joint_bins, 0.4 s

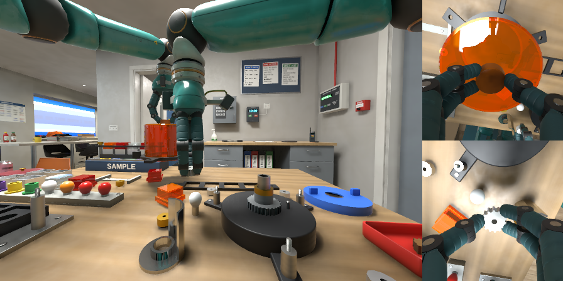R joints 123 16 -72 79 96 -94 -118, 424 146 111, 3 -1 -100, -89 -46 -2, 18, tips 0 -17 145, 12 16 146, -12 18 147. L joints 125 66 -84 57 -75 103 -48, 609 332 226, 0 0 -100, 37 -93 0, 25, tips 0 21 145, 12 -21 146, -12 -23 147. Torso joints 413. Base. Camera 186 28 163, 95 31 -3, 31 -95 0

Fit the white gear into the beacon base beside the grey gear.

116 177 132 165 132 123 115 6 128 128 128 128 128 128 128 128 128 128 128 128 128 128 128 128 21 128 128 128 128 128 128 128 128 128 128 128 128 128
